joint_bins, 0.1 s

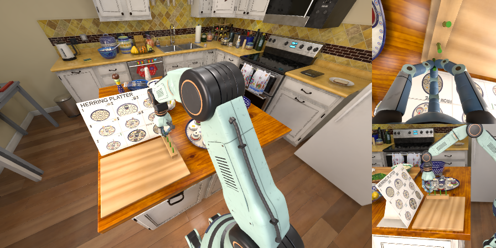R joints -6 28 88 -1 56 -67, 530 55 75, -1 0 -100, 28 96 0, 3, tips 0 -8 147, 9 5 147, -9 5 147. Torso joints 276. Base. Camera 45 172 616, 64 -33 -70, -47 -89 0

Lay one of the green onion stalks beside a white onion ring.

128 127 127 128 130 128 0 128 128 128 128 128 128 128 128 128 128 128 128 128
